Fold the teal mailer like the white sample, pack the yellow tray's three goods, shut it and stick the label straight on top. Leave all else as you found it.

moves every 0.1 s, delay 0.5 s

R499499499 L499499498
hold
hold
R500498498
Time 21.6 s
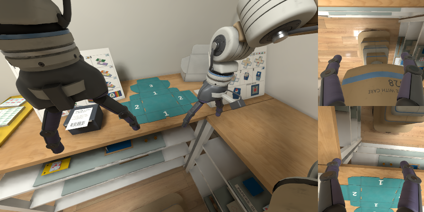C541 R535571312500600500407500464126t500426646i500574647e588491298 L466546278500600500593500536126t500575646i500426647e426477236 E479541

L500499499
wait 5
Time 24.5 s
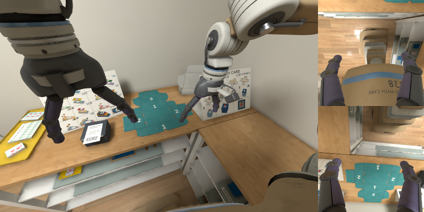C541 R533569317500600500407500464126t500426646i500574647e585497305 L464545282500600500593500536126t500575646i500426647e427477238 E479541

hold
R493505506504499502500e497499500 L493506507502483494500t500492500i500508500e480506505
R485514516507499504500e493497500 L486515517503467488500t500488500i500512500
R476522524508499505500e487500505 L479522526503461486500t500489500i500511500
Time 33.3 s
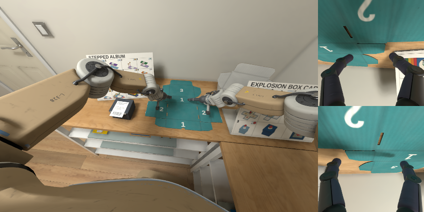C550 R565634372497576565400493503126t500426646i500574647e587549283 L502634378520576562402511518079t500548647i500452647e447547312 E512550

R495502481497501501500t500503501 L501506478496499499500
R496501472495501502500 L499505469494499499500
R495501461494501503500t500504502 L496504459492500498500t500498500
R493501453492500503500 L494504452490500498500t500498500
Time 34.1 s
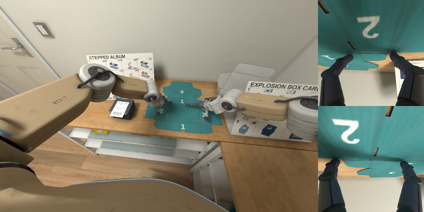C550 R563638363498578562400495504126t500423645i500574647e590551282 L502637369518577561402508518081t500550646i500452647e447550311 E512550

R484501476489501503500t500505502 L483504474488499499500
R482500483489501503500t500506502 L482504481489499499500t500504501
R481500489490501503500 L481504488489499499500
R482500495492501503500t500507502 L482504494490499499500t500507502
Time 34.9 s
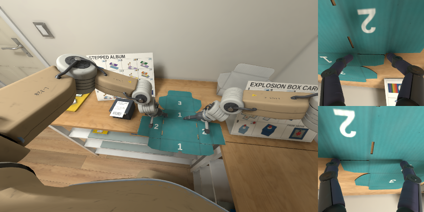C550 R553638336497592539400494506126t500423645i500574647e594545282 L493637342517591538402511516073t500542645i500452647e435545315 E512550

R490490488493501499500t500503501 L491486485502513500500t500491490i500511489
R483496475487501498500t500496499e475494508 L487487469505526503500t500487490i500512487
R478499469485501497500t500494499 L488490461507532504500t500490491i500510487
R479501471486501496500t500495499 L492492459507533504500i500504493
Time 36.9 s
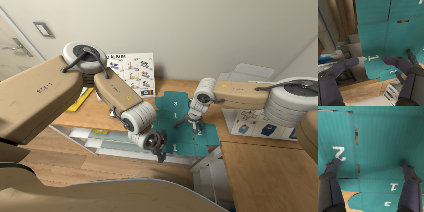C550 R538638323501600507400500510126t500425646i500574646e574544288 L504631292536592516510479597047t500533631i500469630e447537314 E512550

Rt500503502 L501526501511500501500
L501525502511500501500
Ri500498501 L502516510507500500500e501521495
Rt500503501 L502505517e483510505
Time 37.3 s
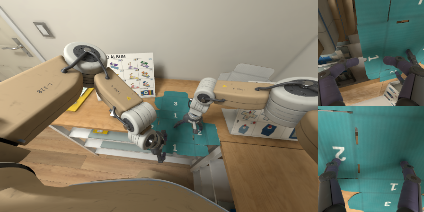C550 R538638323500600507400500510126t500425646i500574647e574544288 L504632292536592518510478597047t500532630i500469630e447537314 E512550

R501508499 L500494513498502494500e467499511
L500486505495504489500e457493513
L501479505493503492500e464485511
L502476509491501497500e476477508
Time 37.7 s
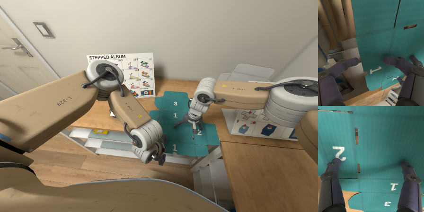C550 R538638323501600507400500510126t500425646i500575647e574544288 L505643294534589531510464593047t500532630i500469630e456547310 E512550

Ri500497500 L503476514490500499500e481473506
Rt500504501 L503478519491500500500i500506498e482477504
L504482524491500501500
L504488527492500501500i500509497
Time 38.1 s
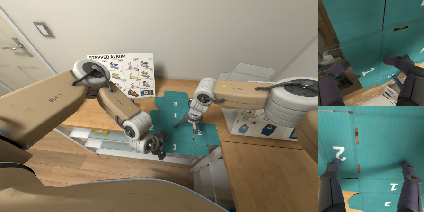C550 R538638323501600507400500510126t500425646i500575647e574544288 L506640299543586527510466594049t500532630i500466631e444548314 E512550

Rt500504502i500496502 L504494528495500500500i500510497
L504499528497500500500i500510497
Rt500505502i500496503 L503503523i500510498
Ri500495503 L499505516i500510498
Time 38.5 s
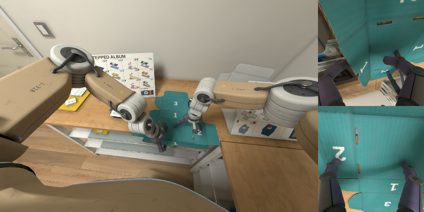C550 R538639323501600507401500511126t500425646i500575645e574544288 L506632305544589515510479597053t500532630i500463632e435539316 E512550

L484503499498499500500i500511498
L467503484496499501500i500510498
L457510478495500501500e464502499
Ri500494502 L453517480494500501500e461508496
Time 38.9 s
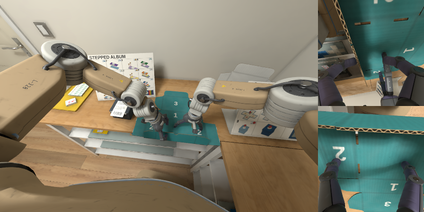C550 R538639323501600507401500511126t500425646i500575645e574544288 L508631316543590508511486598051t500532630i500465631e432537316 E512550

Rt500505502 L455517489493500501500i500502500e456516492
Ri500494503 L461513500493501500500i500500501
L478504514i500498501
Rt500505503i500493503 L497495525498500501500i500496501
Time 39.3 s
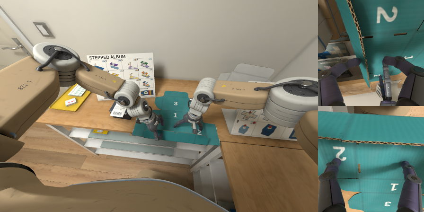C550 R538638323501600507401500511126t500425646i500575646e574544288 L499633314543590505510490599043t500532630i500473629e425538316 E512550

L512492527i500496500
Rt500506503 L521492523i500497500
L526491516i500498500
Rt500506502 L530491508501500500500
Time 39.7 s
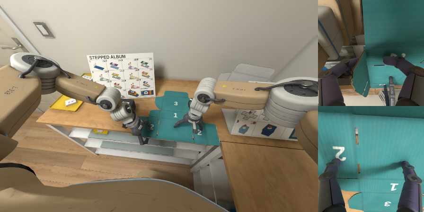C550 R539639323501600507401500511126t500425646i500575646e574544288 L481640312543590496510499599041t500532630i500474630e408543313 E512550

L530491501504500499500
L527492496506500499500
Rt500507502 L521496491
Ri500493502 L518500487
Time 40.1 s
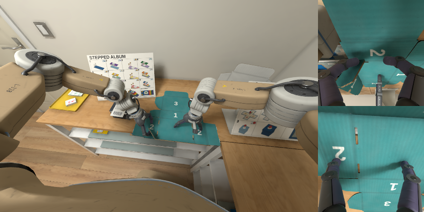C550 R538638323501600507401500511126t500425646i500574647e574544288 L486637323542591495510501599047t500532630i500468630e412541314 E512550

L514503486
L510504486
L505503490
Ri500492503 L500500497
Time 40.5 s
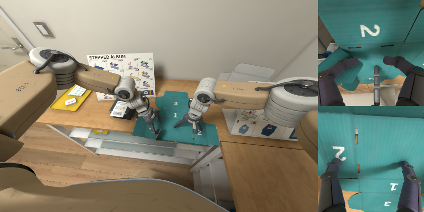C550 R538638323501600507401500511126t500425646i500575647e574544287 L498634323543590500511495599048t500532630i500468630e421540315 E512550

L490494510e491492500
R501506498 L478490520i500500501e482488500
R499499499 L468492516e474490499
R497492502502499500500t500507503 L464495507500497500500
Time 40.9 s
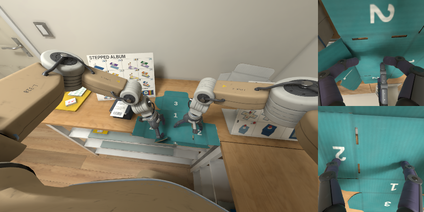C550 R538639323501600507401500511126t500425646i500575646e574544287 L503636318543590500511495599047t500532630i500468630e427542316 E512550

R498489513511499499500t500506502i500492503 L468491503496483501500
R501491522519500498500t500499500i500499501 L476486504492468503500i500500499
R503499521514500499500t500495498i500505498 L480485506490462504500
R504505515506500500500t500494498i500506498 L482486510489460503500
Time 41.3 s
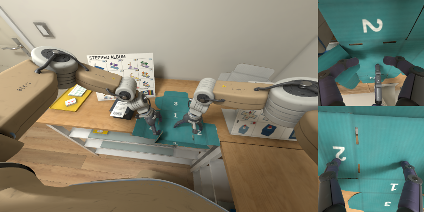C550 R538638323501600507401500511126t500425646i500575646e574544287 L497634323543590500511495599047t500532630i500468631e423540315 E512550

R502507508i500505498 L487493519489460503500e503496501
R501507501 L494502527490461503500e515501504
R501507499 L504510531490460504500e528507506
R501508498 L512515532490460504500
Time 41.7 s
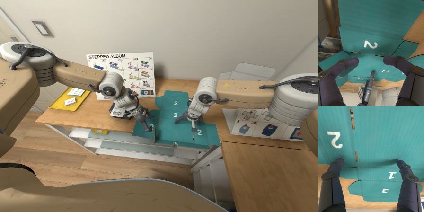C550 R538635330503597524401500510121t500430648i500568649e576542287 L484629325540592506478503598047t500532630i500468631e410536313 E512550

L515518532490461503500
L514519530491464503500
L510518519495477502500
Rt500502500 L506515506499491501500
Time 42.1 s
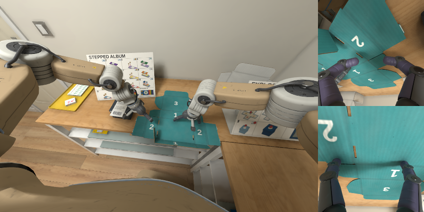C550 R538638333502597526401500510126t500425646i500574647e575544287 L479628335530595512427515566047t500532630i500468630e410535313 E512550

L503510500
R501508498t500502501 L504505498
L505502498
Rt500503502i500499501 L505500499
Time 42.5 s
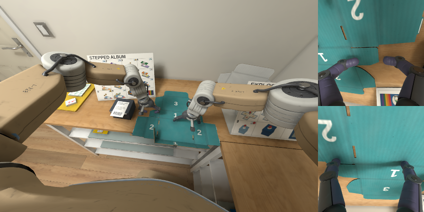C550 R538639334503596526401500510126t500424646i500574646e574545287 L484637349519597511403518516047t500532630i500468630e427543316 E512550

L506500499
Ri500498501 L506500498
Rt500503501 L504500498
Rt500504501
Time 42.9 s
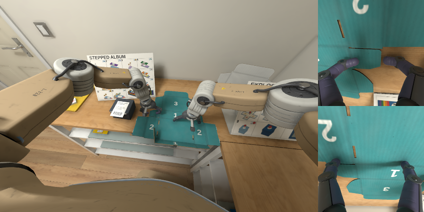C550 R538639334503596526401500510126t500424645i500575646e574545287 L485641350518598512402517512047t500532630i500468630e432547315 E512550

hold
hold
Ri500497501 L503500498
Rt500505502 L504499498t500498501
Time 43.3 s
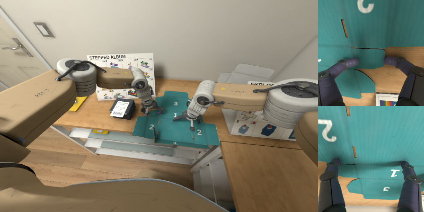C550 R538639334503596526401500510126t500424646i500575646e574545288 L487641350518598512402516512048t500533630i500468630e434547315 E512550

L504493498
L505487498
Ri500496502 L508478498t500496499
Rt500506503 L513472498t500495499
L522472497
Ri500496502 L526476496t500493499
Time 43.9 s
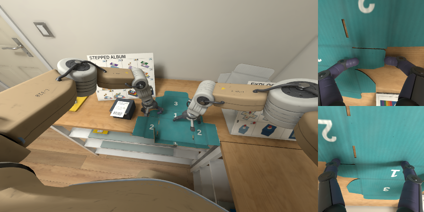C550 R538639334503596526401500510126t500424645i500575646e574545288 L487641350518598512402516512049t500534630i500468630e435547315 E512550

L512493497t500492499
Rt500507503i500495502 L492509500t500492500
L485510500e485503502
L488504500500501497500t500496502
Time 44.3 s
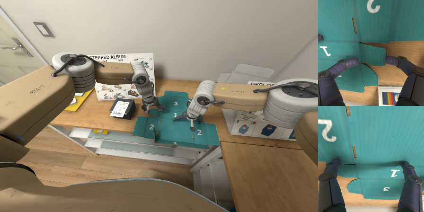C550 R538639334503596526401500510126t500424645i500575646e574545287 L490633349518598512402516512051t500536632i500468630e435543315 E512550

Rt500507502 L486513500503502491500
L484526500505503486500t500501500
Rt500507502i500494502 L497522498504502487500t500504499
Ri500493503 L515508497502501492500
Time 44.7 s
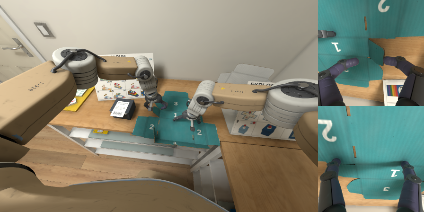C550 R538639334503596526401500511126t500425646i500575646e574545288 L492629350517598512402516512047t500532630i500468630e437540316 E512550

L524491497
Rt500508503i500493503 L524478496502500499500
Rt500508503 L526478495504500499500
Ri500492503 L531484495504500499500
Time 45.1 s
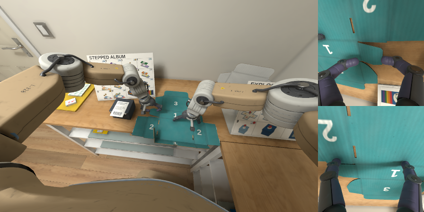C550 R538638334503596526401500511126t500425646i500576646e574545288 L486636350529595515405527515043t500528631i500468630e423545315 E512550

L532493495504500500500
L532501495505500500500e528502498
Rt500509503i500491503 L526508496505500499500e522507497
L520512497505500499500t500499499e517511496
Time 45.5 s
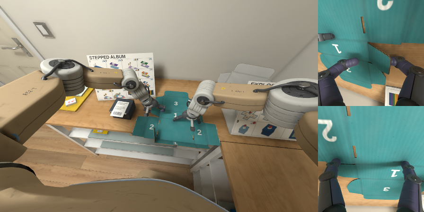C550 R538638334503596526401500511126t500425646i500576646e574545287 L494634349536592517407533517048t500532630i500468630e424546315 E512550

L514513497e514512496
L510512498e511509496
Ri500490503 L506508498
L501501499500500501500t500501501
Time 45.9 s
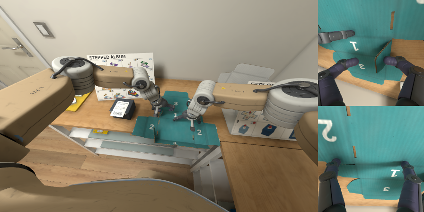C550 R538638334503596526401500511126t500425646i500575646e574545288 L507631347536590523407532519048t500533630i500468630e434546315 E512550

Rt500510504 L493491501501499504500t500497501i500506499
Ri500489504 L486483502501497509500t500493499i500512496
L479482503501495513500t500489497i500517494
L477487503502495514500t500487495i500519493
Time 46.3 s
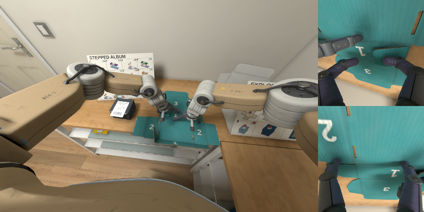C550 R538639334503596526401500511126t500425646i500576646e574545288 L514636347537589527408532520047t500532629i500468630e441550314 E512550

Ri500488505 L484492502501497509500t500502502i500495504
Lt500506503
Rt500510503
hold
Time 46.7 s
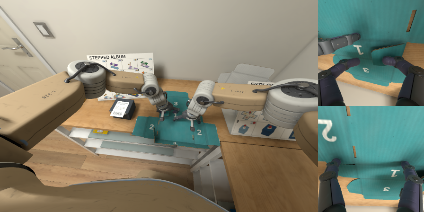C550 R538639334503596526401500511126t500425646i500575646e574545287 L512634347531591528405526519039t500529630i500473629e443547314 E512550

Rt500511503i500487504 Li500498500
hold
L500500500
Rt500511504i500486505
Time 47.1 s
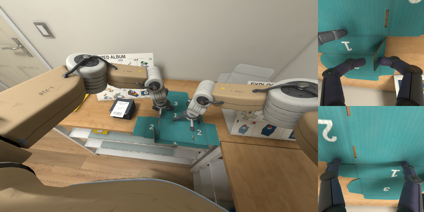C550 R538639334503596526401500511126t500425646i500576646e574545288 L505630348517594530402513515029t500525629i500479629e445543314 E512550

L501500500
hold
Rt500512504i500485505 L500499499
hold
L493500500501499503500t500497499i500502499
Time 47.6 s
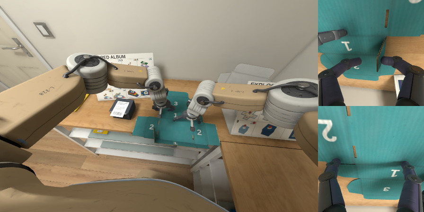C550 R538639334503596526401500511126t500425645i500575646e574545288 L505631348517594530402513514037t500527630i500474631e445543314 E512550

L480501502501497508500t500494498i500507497
Ri500484505 L477501504500497509500t500492497i500512495
L485499505t500497501i500503501
L493498504499500502500t500499502i500502503
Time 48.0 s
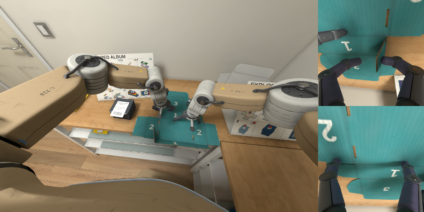C550 R538639334503596526401500511126t500425646i500575646e574545288 L505631349517594530402513515037t500527630i500474631e446543314 E512550

Lt500500502i500501503
Lt500498500i500504501
Rt500513505i500483505 Lt500496500i500505500
Lt500495500i500505500
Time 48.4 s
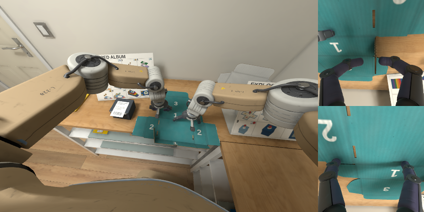C550 R538639334503596526401500511126t500425646i500575646e574545288 L498632350508595531401505512025t500522628i500480628e446543314 E512550

Li500505500
Lt500497500i500505500
Ri500483505 Lt500497500i500505500
Rt500513504 Lt500496500i500505500
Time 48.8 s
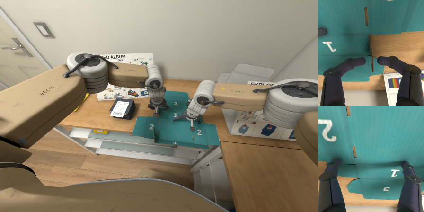C550 R538639334503596526401500511126t500425646i500575646e574545288 L496631351506595530401503512021t500520630i500483630e446542314 E512550

Ri500482505 Lt500496500i500505500
Lt500496500i500505500
Lt500496500
L500498497t500498498i500505497
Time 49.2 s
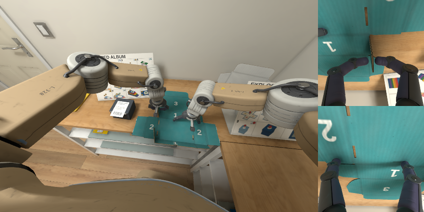C550 R538639334503596526401500511126t500425646i500575646e574545288 L496631351506595530401503512010t500515630i500488631e446542314 E512550

L501496493501500499500t500494495i500512492
L501494488502500499500t500489492i500518486
Ri500481505 L499493483503500500500t500489492e497494501
L498494479503500500500t500488492i500519486
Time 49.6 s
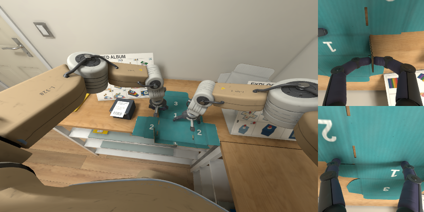C550 R538639334503596526401500511126t500424646i500575646e574545288 L496631351506595530401503512001t500511630i500494631e446542314 E512550

L497496475504500500500t500488492
L497499473504500500500
Rt500512504i500483505 L497504472503500500500
Ri500484505 L498510474503500500500
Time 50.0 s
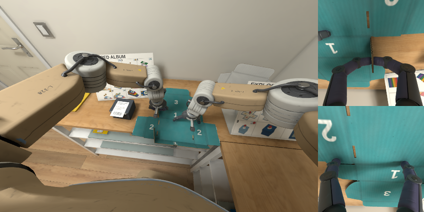C550 R538639334503596526401500510126t500424646i500575646e574545287 L497630348507594532401504512000t500510630i500495630e444542314 E512550

L498516476502501500500
R500503494t500510503i500484505 L498520481502501501500
R498492487i500485505 L498521487502500501500
R497480481496507503500t500507502 L499516493
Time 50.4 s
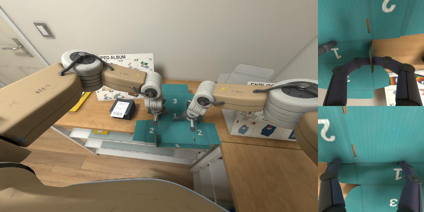C550 R538639334502596526400500509126t500426646i500572647e574545287 L495630340508592538401504511000t500509630i500495631e443542314 E512550

R498471479492514509500t500497499i500503499 L499509496
R502469479487521515500t500492497i500512496
R508470480482528521500t500491497i500514496
R514472482480531524500i500510497e545498484
